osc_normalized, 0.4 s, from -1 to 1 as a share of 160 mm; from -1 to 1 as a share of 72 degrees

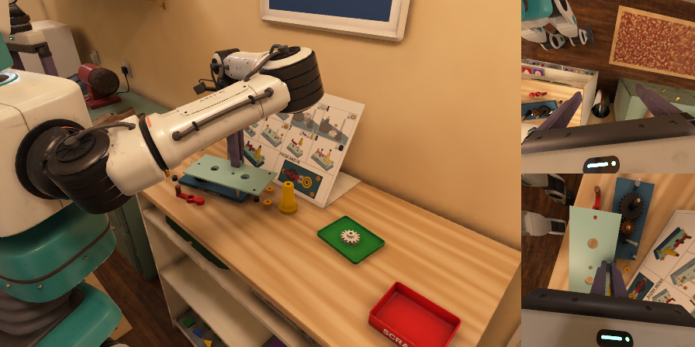R 477 -193 981, 1 0 -100, 100 -2 1, 9. L 363 369 1133, 0 0 -100, 0 100 0, 128. Base. Camera -193 -625 1454, 74 40 -54, 46 -89 -3

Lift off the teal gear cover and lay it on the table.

[-0.214, -0.247, -0.479, 0.000, 0.000, 0.000, 1.00, 0.000, 0.000, 0.000, 0.000, 0.000, 0.000, -1.00, 0.000, 0.000, 0.000]
